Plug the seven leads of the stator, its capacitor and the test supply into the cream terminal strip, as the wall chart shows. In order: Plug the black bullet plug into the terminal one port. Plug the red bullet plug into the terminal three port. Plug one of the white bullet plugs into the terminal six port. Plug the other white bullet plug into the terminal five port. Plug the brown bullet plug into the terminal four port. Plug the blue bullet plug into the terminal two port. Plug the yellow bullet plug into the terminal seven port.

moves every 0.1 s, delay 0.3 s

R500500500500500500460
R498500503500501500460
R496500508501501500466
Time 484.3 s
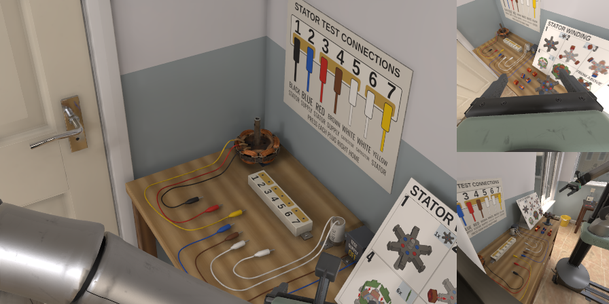C537 R530677395526553581596498471110e436603353

R492500518502502501500
R488500530502504501500
R482501541502503501500
R478502549501501502500
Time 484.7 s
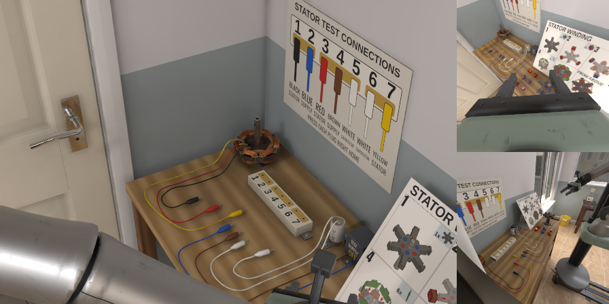C537 R529677398527552581595499469062e434603352

R477505554500500503500
R476509555498500504500
R475515555496500504500
R475519556494501504500
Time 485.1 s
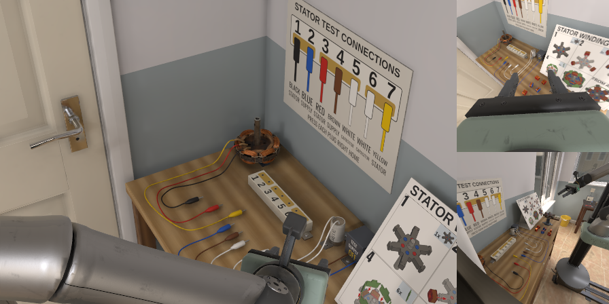C537 R521678417528551581594502466062e428605349

R476523556493501504500
R476525556492502502500
R476525556492503501500
R475525556492504499500
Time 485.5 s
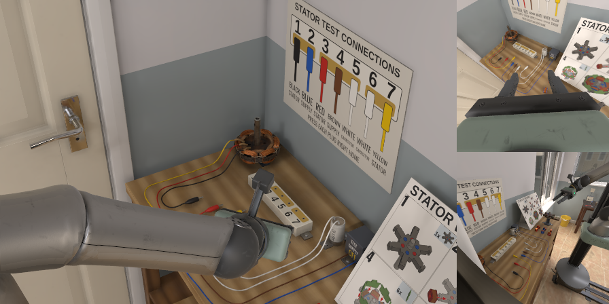C537 R511685442525559577594505465062e432604350

R479522548493504498500
R484516536495504498500
R488512529497504498500
R489511527498504498500
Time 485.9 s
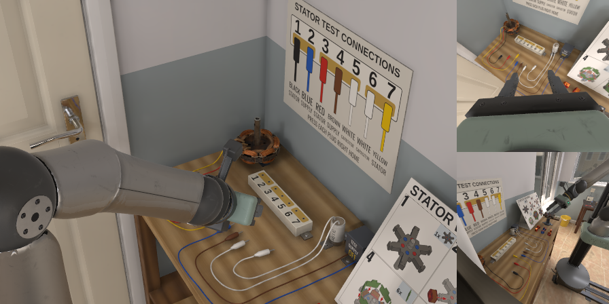C537 R500696466528568567592501460062e444602363

R486514533498505497500
R481519544498507496500
R477524554498510495500
R476525556500512494500
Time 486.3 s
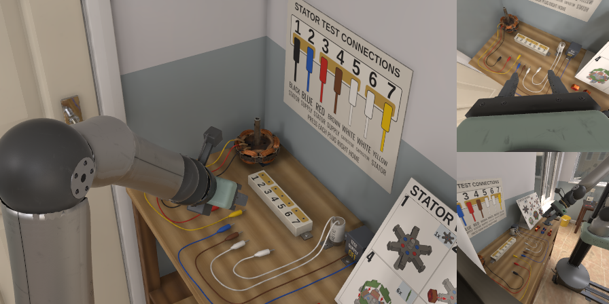C537 R495702480535571562589496454062e451603376

R475525555502513494500
R475525556504514495500
R476525556507515496500
R477524554509517497500
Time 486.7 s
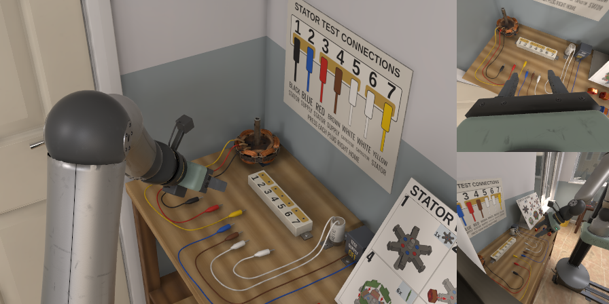C537 R485713503549568554580489441062e457610401

R479521549510517498500
R483518540510516499500
R489515528508513500500
R493512517505508500500
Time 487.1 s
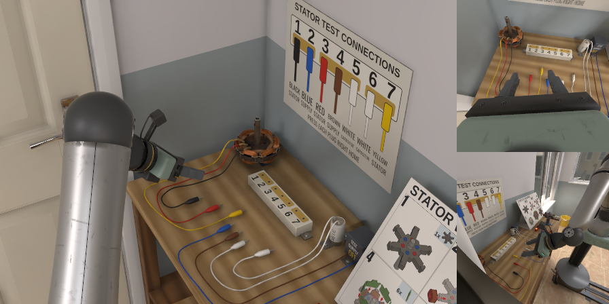C537 R474724527565561546562492422062e453628429

R497508508
R499505503501501500500
R501503501
hold
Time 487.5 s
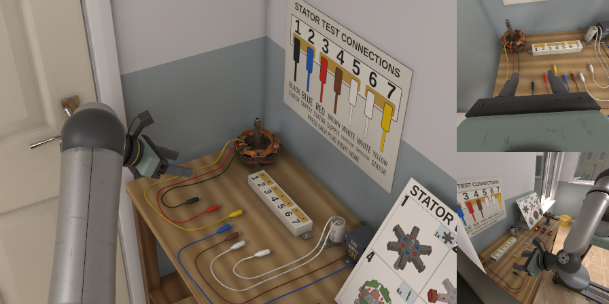C537 R470730538573556540548500412062e447643443

hold
hold
R501502500500500500460
R502506501500500500460
R503513503500500500463
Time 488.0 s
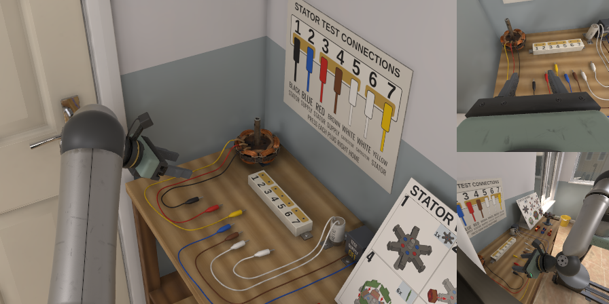C537 R470731538573556539548500412062e446645444

R504518504
R504523504
R504526504e504518510
R505526504
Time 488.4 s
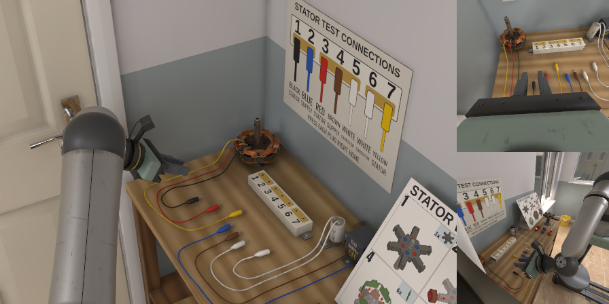C537 R471734539573556539548500412021e446647445

R505526504
R504526504
R504527504
R503524503
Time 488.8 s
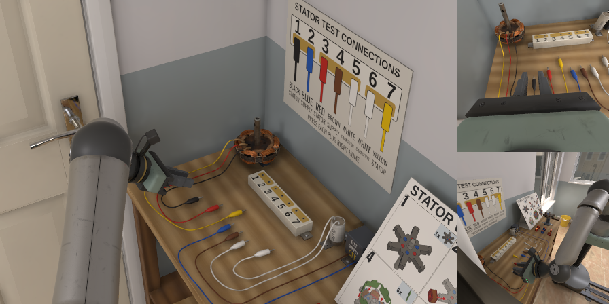C537 R473745540573556539547500412021e447655449

R502520502
R501514500
R501508500
R500503500
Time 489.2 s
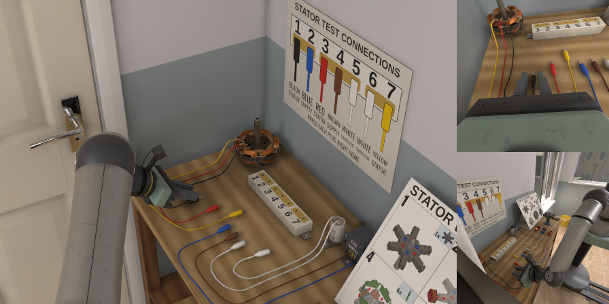C537 R475756542573556539547500412021e447663453

R500503500500500500479
hold
hold
hold
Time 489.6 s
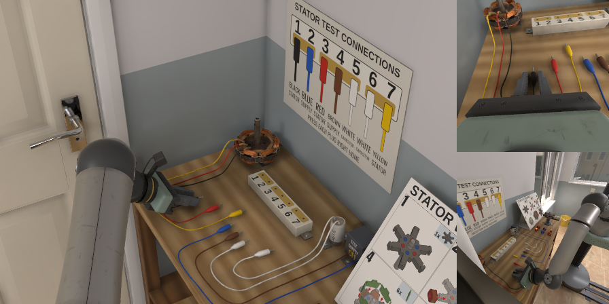C537 R475760542573556540547500412021e447666454

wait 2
R500499501
R500493501
R500483500500500501500
R500474499501499503500
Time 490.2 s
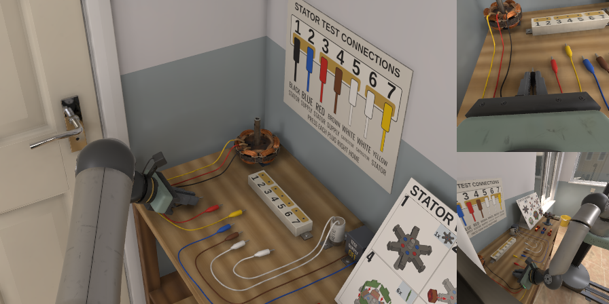C537 R475760542573555539547500412010e447666454

R501468499504499509500
R503465501508500515500
R509466503512503520500
R515470506514507525500
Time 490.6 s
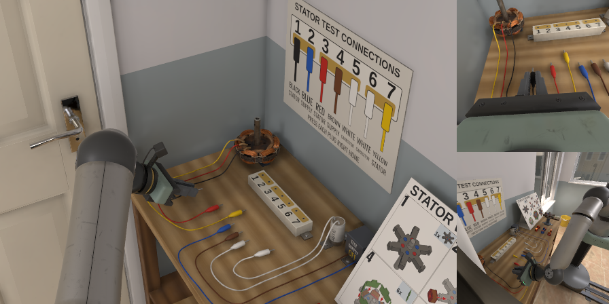C537 R475751542570558541548503413010e448660452

R522477508515511528500
R527485511516514530500
R529492512515517531500
R530494512514520531500
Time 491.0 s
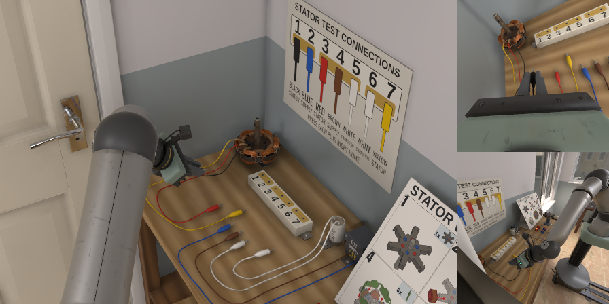C537 R478739543556568548539530413010e458645443

R530496513512522532500
R530497513511524533500
R532497512509527533500
R532498512508529533500
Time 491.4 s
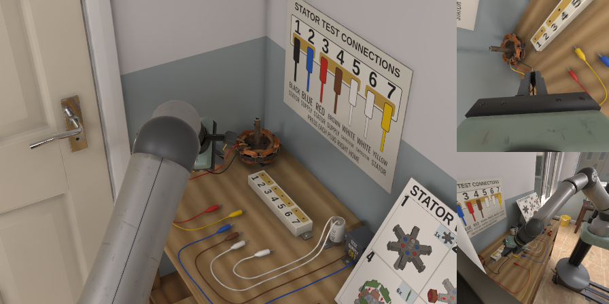C537 R492733549533578554488560421010e474644438

R531504512506531534500
R530510511505533534500
R525516509503532532500
R518520506502529529500
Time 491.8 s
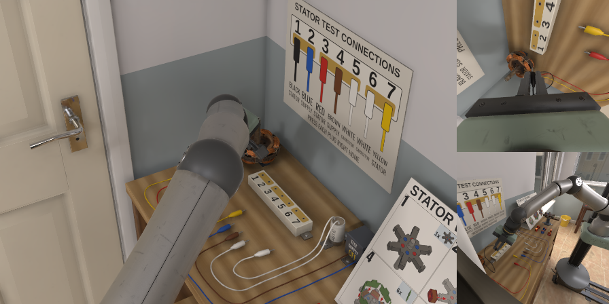C537 R506732554515582555430548447010e490654436

R511522503501521521500
R505519501501513513500
R501515501500507506500
R500512500
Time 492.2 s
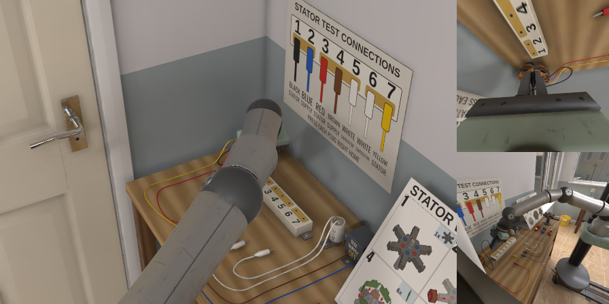C537 R516740558501584555401508490010e498669439

R499509500
R500505500
hold
hold
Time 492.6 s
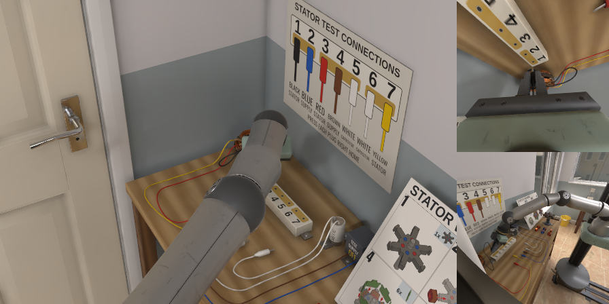C537 R517746558499584555400500499010e499674440

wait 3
R499500499
R498500499
R499501499
R499503499
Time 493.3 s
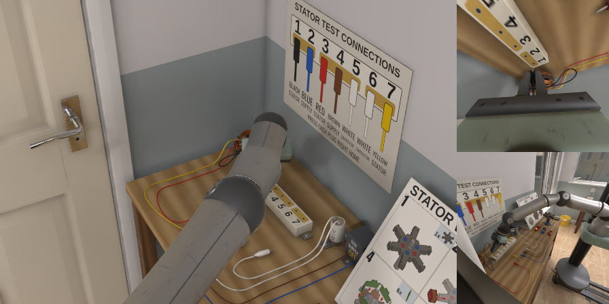C537 R517747558499584555400500498010e499675440

R500505499
R500505499
R499505500
R499505500
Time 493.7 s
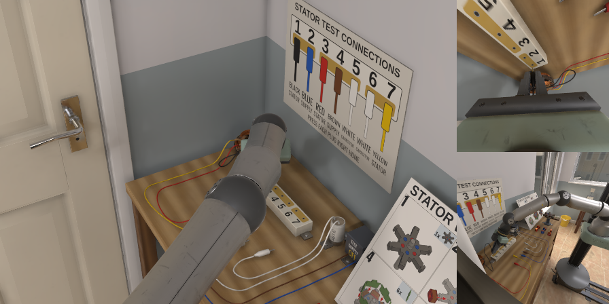C537 R516748557499584555400500498010e499674440

R500505500
R500507500
R500508501
R500508501
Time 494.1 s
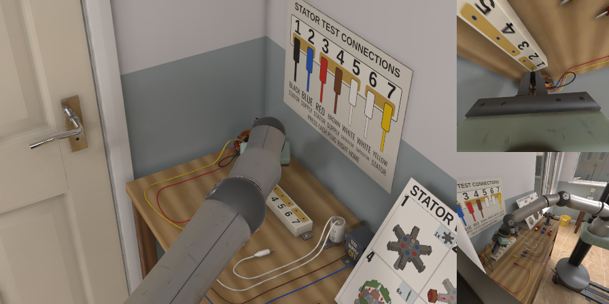C537 R516749557499584555400500498010e499675440

R500509501
R500509500
R500511501
R500512501
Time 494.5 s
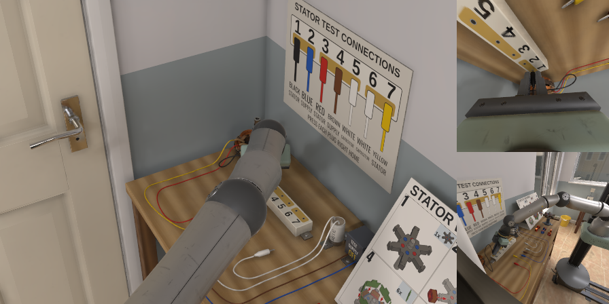C537 R516751557499584555400500498010e499676440

hold
R499507500
R499503500
R500500500
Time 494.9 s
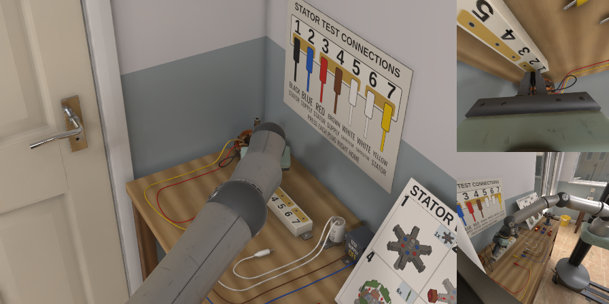C537 R516753557499583555400500498010e500677440

hold
R500501500
hold
hold
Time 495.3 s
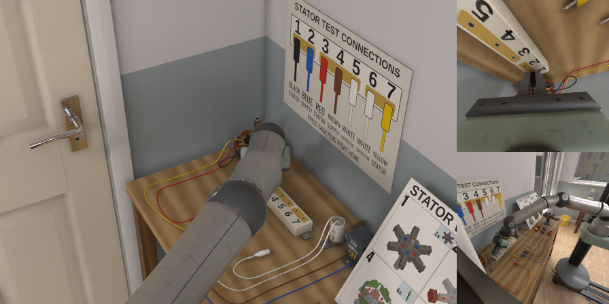C537 R516753557499584555400500498010e499677440

R500502500500500500511
hold
hold
hold
hold
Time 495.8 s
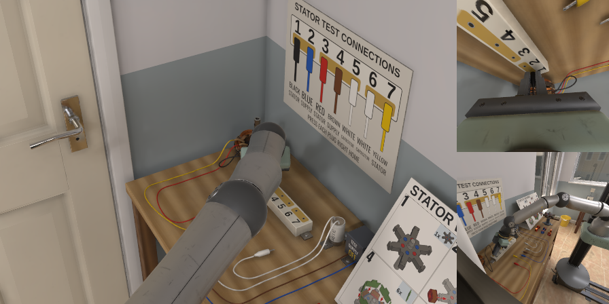C537 R516753557499583555400500498021e499677440

hold
R500494498
R500487495
R500477492
R500470489500498498500
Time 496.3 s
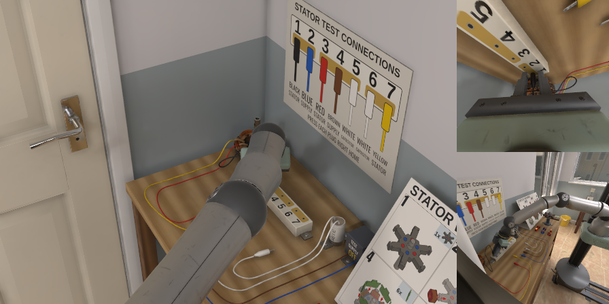C537 R516753557499584555400500498021e499677440

R498467488500492493500
R494470488500485487500
R489478489499477478500
R483485489498470470500
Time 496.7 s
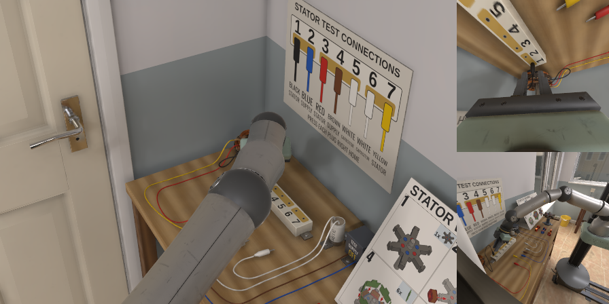C537 R516742553500583555400503495021e501668436

R479493489497467467500
R479497487495467466500e481474496
R479499486493468466500
R477500487493470466500
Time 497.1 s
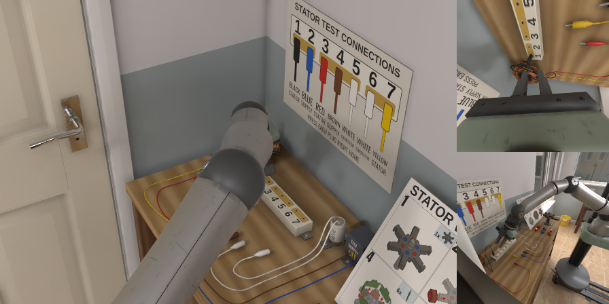C537 R510733548510583555417537459021e498654432

R477500487491472467500
R478500487490475468500
R479501487489478468500
R478501487487480468500
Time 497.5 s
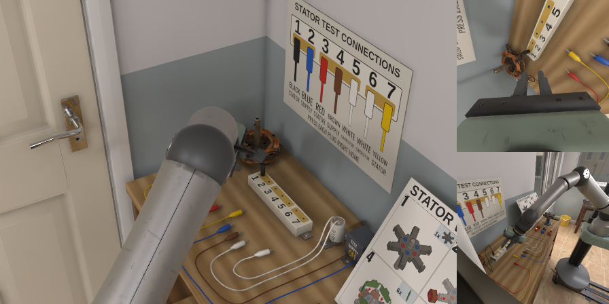C537 R500733542526579555473561425021e487643431

R478506487486483469500
R479512487485486471500
R478519487485489473500
R479523487486493475500
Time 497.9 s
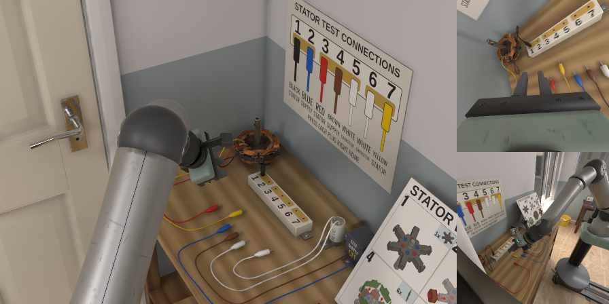C537 R491733537544572553528545415021e470636433

R482523489489497479500
R486520492493500485500
R492516495497501492500
R497513498
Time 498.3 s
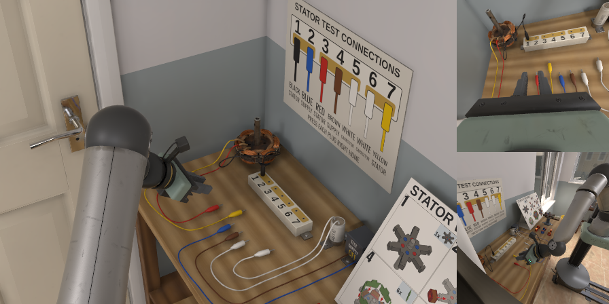C537 R481742531564562546552509415021e457640440

R499508499500501500500
R499505500
hold
hold
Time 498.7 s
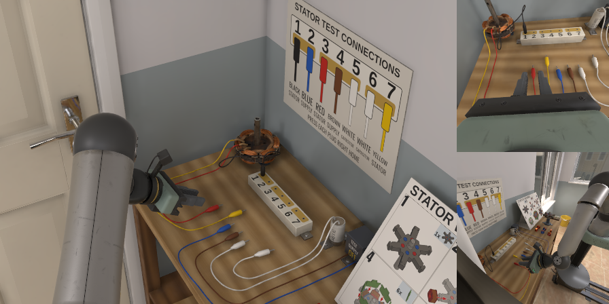C537 R479748529571556543552500415021e450647445

hold
R504503502
R508507505e507508504
R513512509
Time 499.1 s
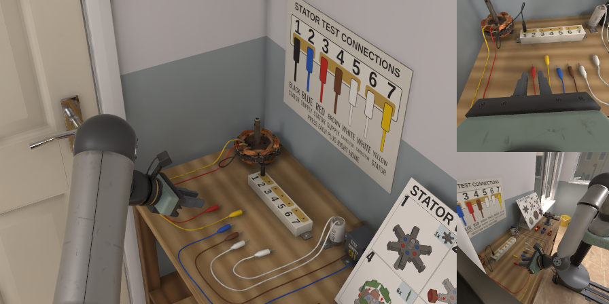C537 R478749529571557543552500414021e450648446

R517515512
R515518510
R509518506500500500500
R504513503
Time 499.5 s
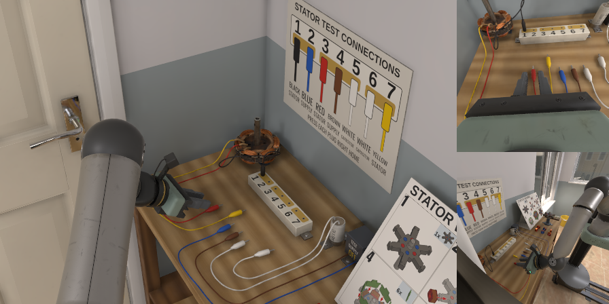C537 R483753532571557542551500414021e452651447

R502508501
hold
hold
R500502500500500500479
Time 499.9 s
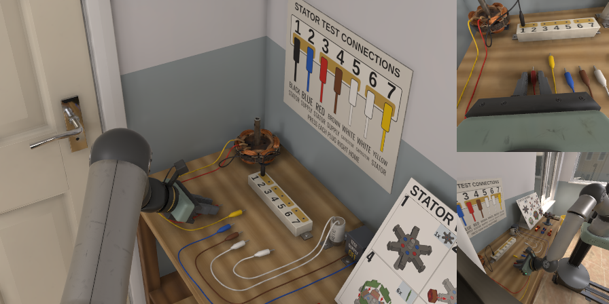C537 R486760535571557542551500414021e454658451

hold
hold
hold
hold
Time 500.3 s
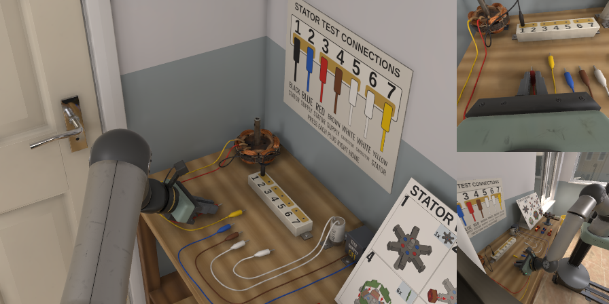C537 R486760534571556542551500414011e454658451

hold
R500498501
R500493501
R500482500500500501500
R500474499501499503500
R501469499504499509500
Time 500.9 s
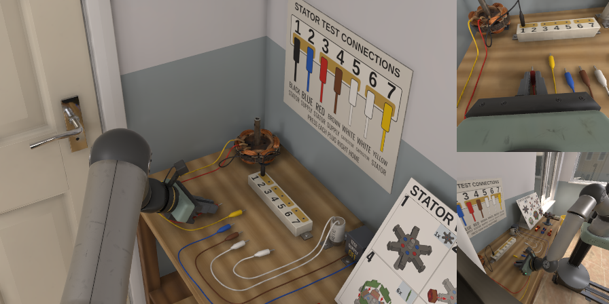C537 R486759535571556542551500414010e454658451

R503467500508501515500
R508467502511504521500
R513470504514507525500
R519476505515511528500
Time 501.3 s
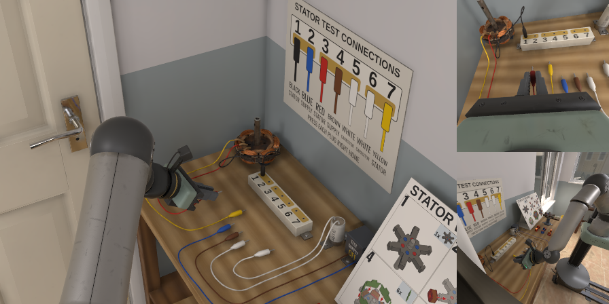C537 R487747534565561546552509415011e456649446

R522484506514514530500
R525491508514518531500
R526495508513521532500
R526496508512523532500
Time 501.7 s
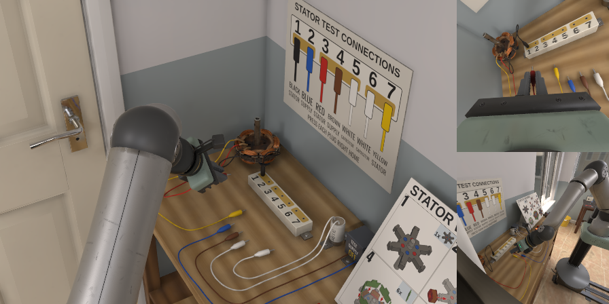C537 R492736536548570552534540415010e467638435

R527496508511525533500e544516489
R527496508509527533500
R529498507507529534500
R527503507506531535500
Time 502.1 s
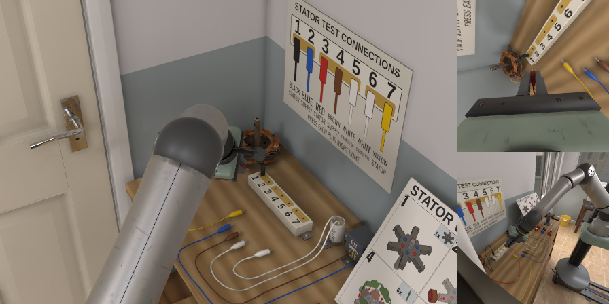C537 R505733540527579555475561425010e483639430

R527509507505533534500
R522517506503532532500
R516522504501529530500
R511522502501522522500
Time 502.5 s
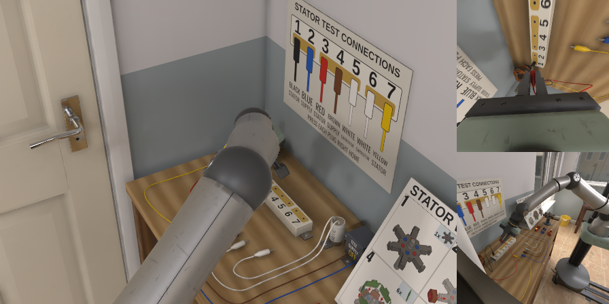C537 R517733543510582556418539458010e500650426

R505519501500513513500
R501515500500506506500
R500513500
R500508499
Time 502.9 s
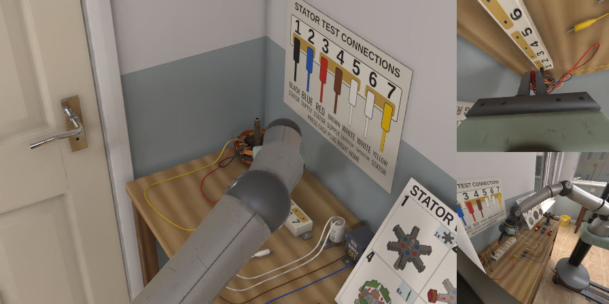C537 R523742544499583556400503494010e507661428

R499505500
R500502500
hold
hold
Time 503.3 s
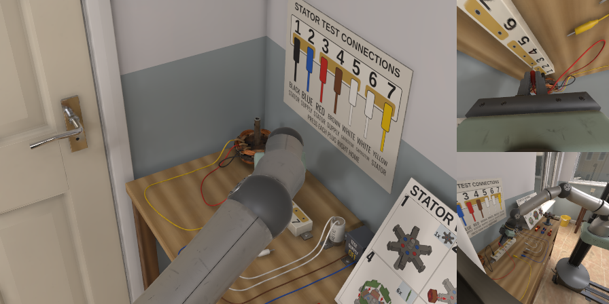C537 R524747544498583556400500498010e508665429

R500500500
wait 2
R500501500
R500504500
R500506500
R500506500
R500505500
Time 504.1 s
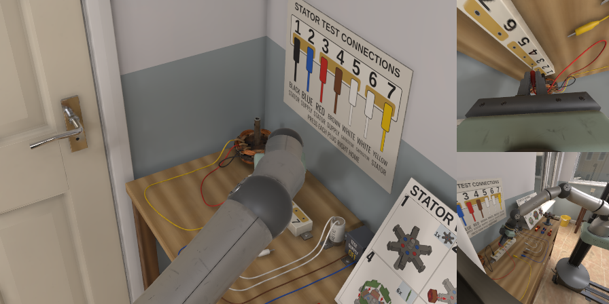C537 R524747544498583556400500497010e508665429

R500505500
R500507499
R500508499
R500510500
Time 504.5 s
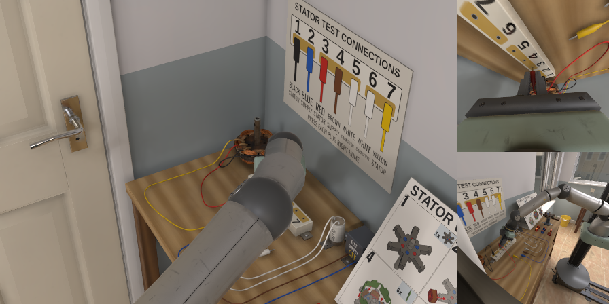C537 R524749544498583556400500497010e508666429

R500509500
R500511500
R500513500
hold
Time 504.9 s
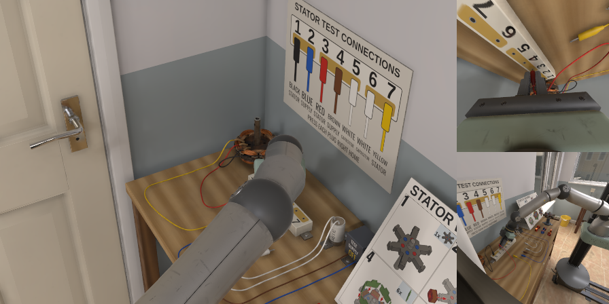C537 R524751544498582557400500497010e509667429

R500506500
R500503499
R500501499
R500500499
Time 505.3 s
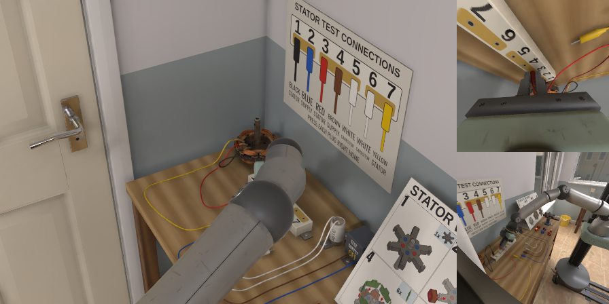C537 R524752544499582557400500497010e509668429

R500501499
R500502499
hold
hold
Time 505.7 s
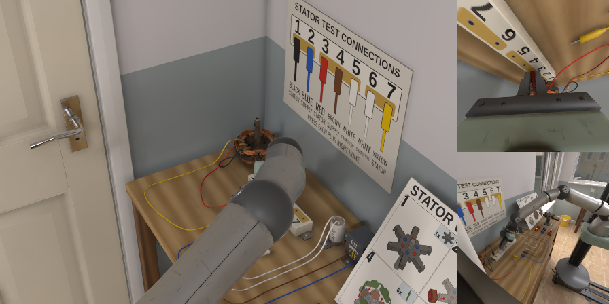C537 R524752544498583556400500497010e509668429

R500500500500500500500
hold
hold
hold
R500500500500500500511
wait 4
